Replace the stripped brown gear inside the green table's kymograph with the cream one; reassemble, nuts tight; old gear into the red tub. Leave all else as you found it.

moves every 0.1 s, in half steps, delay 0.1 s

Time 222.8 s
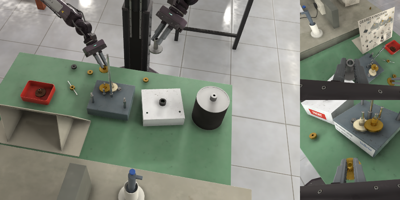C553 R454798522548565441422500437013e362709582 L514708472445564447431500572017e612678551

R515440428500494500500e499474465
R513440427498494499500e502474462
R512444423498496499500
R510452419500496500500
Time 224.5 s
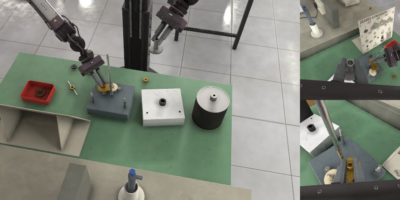C553 R458783479553565445428500431013e368704560 L514709472445564447431500572017e612678551

hold
hold
hold
R499502502498498499500
R499506502
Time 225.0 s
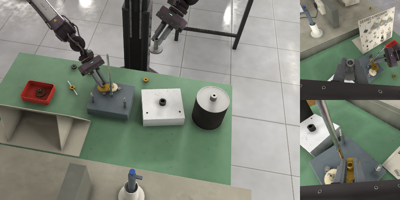C553 R458783479553565445428500431013e368704561 L514709472445564447431500572017e612678551

R500510503
R500510503
R497508503
R497506503
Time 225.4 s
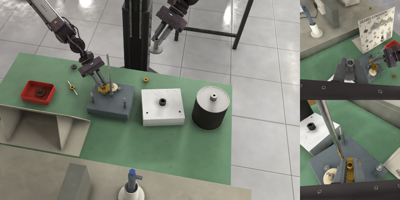C553 R458785479554564445428500430013e369705560 L514709472445564447431500572017e612678551

R499504502
hold
hold
hold
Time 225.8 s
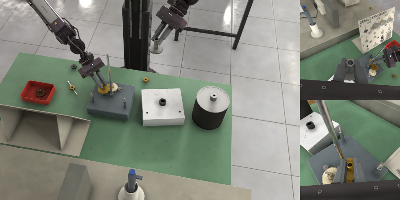C553 R458787479554564445428500430013e369705560 L514709472445564447431500572017e612678551

R500510503
R499524502
R497524503
R499518502e508504491
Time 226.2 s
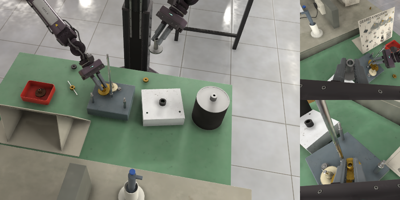C553 R458790479554564445429500430013e370707560 L514709472445564447431500572017e612678551

R499514502
R499510502
hold
hold
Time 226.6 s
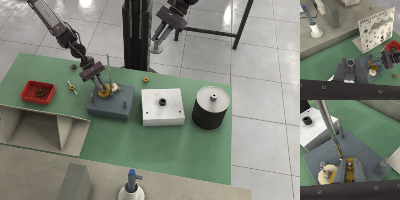C553 R458793479554564445428500430013e371708559 L514709472445564447431500572017e612678551

hold
R499502502500500500517
hold
hold
hold
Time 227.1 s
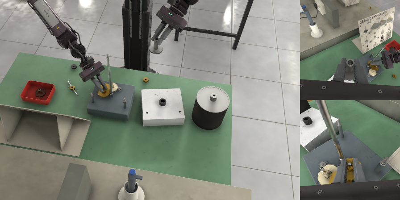C553 R458793479554564445429500430013e371708559 L514709472445564447431500572017e612678551

R500500503
hold
hold
hold
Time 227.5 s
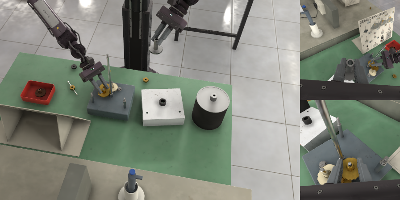C553 R458794479554564445428500430030e371708559 L514709472445564447431500572017e612678551

hold
hold
R483484517 L473502506
R467468535500500503508 L445504508
R454464550502498507500 L419506511501500498500
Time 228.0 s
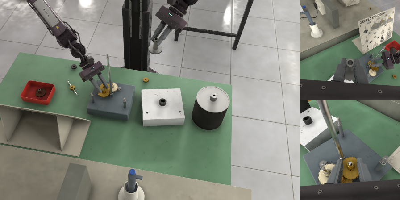C553 R456792480554564445428500430030e370707560 L512709472445564447431500572017e612678549

R449468559504496511500 L402508513e448486399
R456488563508492518500 L397510511501500498500
R467506559512486526500 L397510511501500498500
R477518554515484532500 L399512513503500497500
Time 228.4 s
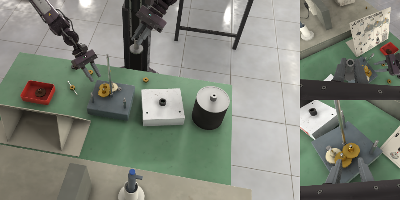C553 R446786493549571449431496428038e362699570 L492711474445566448431500572017e601675529

R479524551515484532500 L403512511
R482524551515484532500 L416518512
R482522551515484532500 L431524512500500500500
R481522552516484530500 L461524508
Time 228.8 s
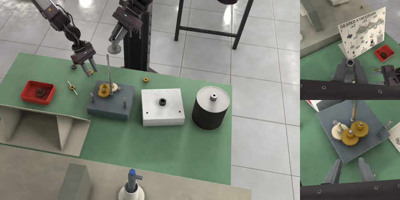C553 R442791504536586463442490419038e362696569 L470715476447567449431500572017e581674511

R482520551518482529500 L489524506500500500500
R482520551518482529500e520494456 L502514504e500502497
R484520549519482527500
R482520551522482527500
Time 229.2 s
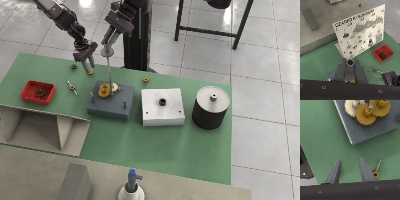C553 R437796515520596479456490411038e364695562 L464720477447567449431500572017e576675507

R479524551520482526500
R482538542519484521500
R487550534515488516500
R494544522508492509500
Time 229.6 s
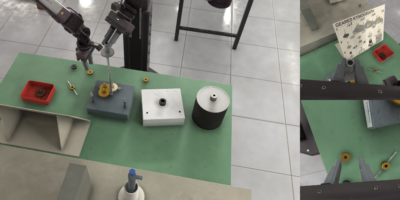C553 R433803526504600496470497405038e370697553 L465720477447568449431500572017e576675507

R498532509
R500518503
hold
hold
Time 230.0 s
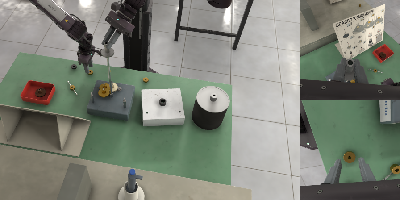C553 R432811528500600500473500404038e373701551 L465720477447568449431500572017e576675507

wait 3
R502498501 L503498503
hold
L502498501
hold
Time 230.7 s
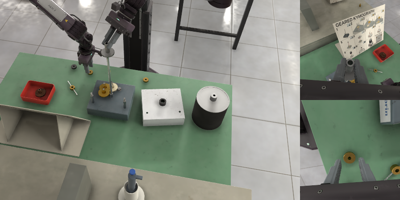C553 R432810528500600500473500404038e373701551 L465720477447568449431500572017e576675507

hold
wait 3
L502500504
L503504503500498500500
L503508503
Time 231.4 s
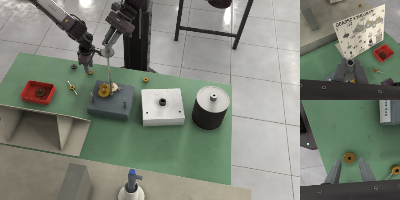C553 R432810528500600500473500404038e373701551 L465721477447568449431500572017e576675507

L500512503
L500510503
L502514504
hold
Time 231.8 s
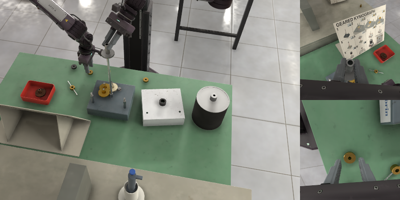C553 R432810528500600499473499404038e373701551 L465722477447566448430500571017e576676507

hold
L502508501
L502502501
L502496501
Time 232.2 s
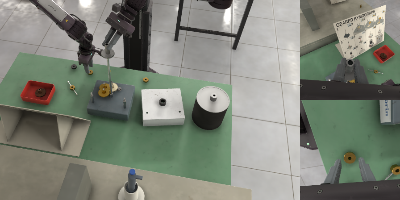C553 R432811528500600500473500404038e373701551 L465722477447567448430500571017e576676508

R502498501 L502490501
hold
hold
hold
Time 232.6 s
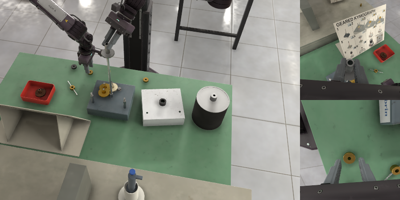C553 R432810528500600500473500404038e373701551 L465721477447568449430500572017e576675507

hold
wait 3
L502504504
L502510504
L500512503
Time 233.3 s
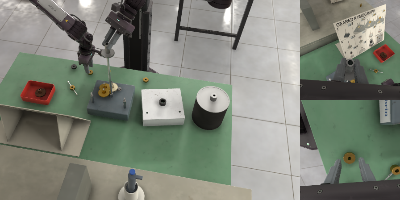C553 R432810528500600500473500404038e373701551 L465722477447568449430500572017e576676507

L500514503
hold
hold
L499508502
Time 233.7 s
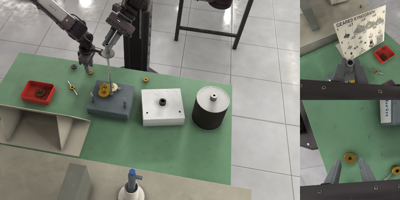C553 R433810528500600499473499404038e373701550 L465722477447566447430500571017e576676508

L499502502
L499496502
L500490503
L500490503
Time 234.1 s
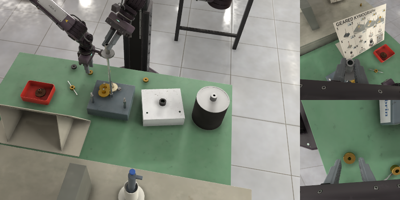C553 R432811528500600500473500404038e373701550 L465722477447568449430500572017e576676507

hold
hold
hold
hold
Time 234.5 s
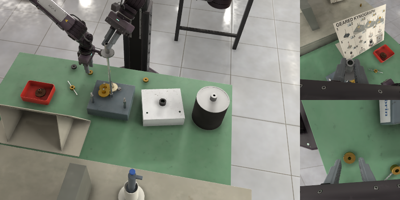C553 R432810528500600500473500404038e373701551 L465721477447568449430500572017e575675507

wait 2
L502504504
L502510504
L500512503
L502512501
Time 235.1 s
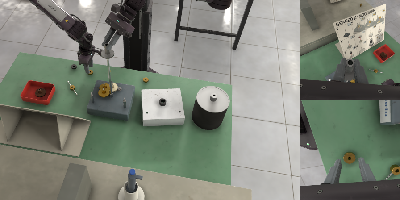C553 R432810528500600500473500404038e373701551 L465723477447567448430500572017e576676507

hold
hold
L502498504
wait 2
L502504504
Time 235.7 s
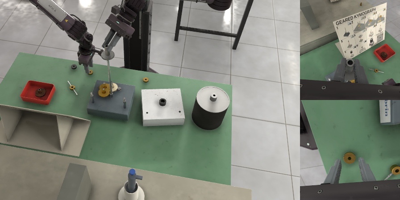C553 R432810528500600500473500404038e373701551 L465724477447568448430500572017e576677507

L500510503
L502512501
L502508501
L502508504
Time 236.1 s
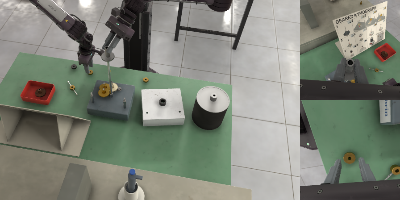C553 R432810528500600500473500404038e373701551 L465726477447568449430500572017e576678507

L502512504
hold
hold
L500506503
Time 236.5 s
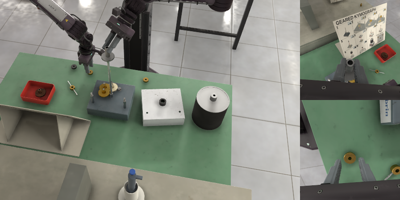C553 R432810528500600499473499404038e373701550 L465726477447566447430500571017e577679508

L500500506
L500494506
L500490506
L500490506
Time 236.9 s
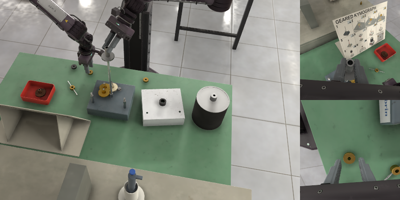C553 R432811528500600500473500404038e373701550 L465726477447568449430500572017e576678507

hold
hold
hold
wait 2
L502504504
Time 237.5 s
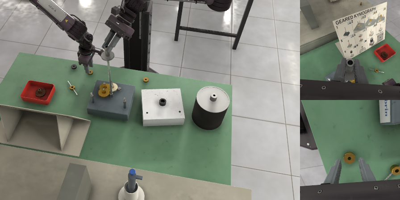C553 R432810528500600500473500404038e373701551 L465725477447567448430500572017e576678507

L502510504
L502510504
L503512505
hold
